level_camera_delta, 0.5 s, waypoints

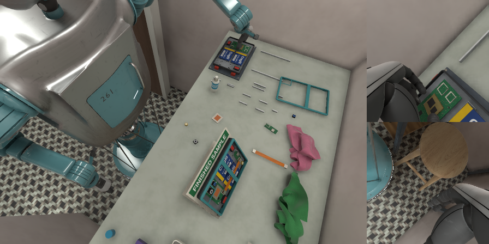R -405 831 101, -62 78 7, 72 61 -34, 96, tips 15 -12 123, 21 106 124, 4 106 125. L 293 647 761, 0 100 -1, -56 -1 -83, 24, tips 16 -20 106, 16 -75 108, 6 -43 74. Base. Camera 1544, -2 90 44, 100 2 0

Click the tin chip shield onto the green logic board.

R500500500 L504490343501566499501t500500500i500500499m500500500 B500500500
